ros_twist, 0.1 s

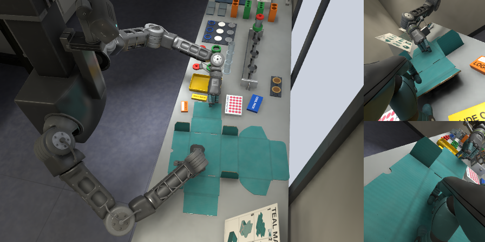R 480 -39 -1, 1 0 -100, -3 100 0, 29, tips 15 17 107, 16 78 107, 6 44 74, -10 40 66. L 528 280 37, -1 -30 -95, -2 95 -30, 30, tips 16 -16 107, 16 -78 108, 6 -44 74, -10 -40 66. Base. Camera 530 -656 1178, -10 58 -81, 99 13 -2

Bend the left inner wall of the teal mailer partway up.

right_twist: {linear: {x: 0.000, y: 0.000, z: 0.000}, angular: {x: 0.00, y: 0.00, z: 0.00}}
right_gripper: {position: 0.036}
right_thumb: {thumb_x: -0.001, thumb_y: -0.011, thumb_z: 0.001}
right_index: {index_x: -0.010, index_y: 0.001, index_z: 0.001}
right_middle: {middle_x: 0.000, middle_y: 0.000, middle_z: 0.000}
right_ring: {ring_x: 0.000, ring_y: 0.000, ring_z: 0.000}
left_twist: {linear: {x: 0.005, y: -0.030, z: -0.057}, angular: {x: 0.29, y: 0.02, z: 0.02}}
left_gripper: {position: 0.030}
left_thumb: {thumb_x: 0.000, thumb_y: 0.000, thumb_z: 0.000}
left_index: {index_x: 0.000, index_y: 0.000, index_z: 0.000}
left_middle: {middle_x: 0.000, middle_y: 0.000, middle_z: 0.000}
left_ring: {ring_x: 0.000, ring_y: 0.000, ring_z: 0.000}
cmd_vel: {linear: {x: 0.000, y: 0.000}, angular: {z: 0.00}}
